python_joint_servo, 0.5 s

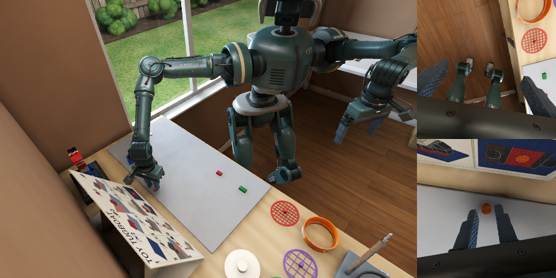R joints 38 100 -75 85 103 -55 20, 259 -632 40, -1 0 -100, -61 -79 0, 26. L joints 109 14 -93 80 -72 95 -114, 475 21 311, 0 0 -100, 0 -100 0, 110. Torso joints 371. Base. Camera 851 -540 797, -71 18 -68, 28 96 -4
right.servo_j([0.655, 1.751, -1.307, 1.489, 1.806, -0.960, 0.345])
right.gripper.move(0.026)
left.servo_j([1.907, 0.251, -1.618, 1.404, -1.255, 1.661, -1.981])
left.gripper.move(0.110)
torso.move(0.371)
base.move(0.000, 0.000, 0.000)

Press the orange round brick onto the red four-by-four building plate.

right.servo_j([0.641, 1.731, -1.328, 1.476, 1.806, -0.922, 0.344])
left.servo_j([1.907, 0.252, -1.618, 1.405, -1.255, 1.660, -1.981])
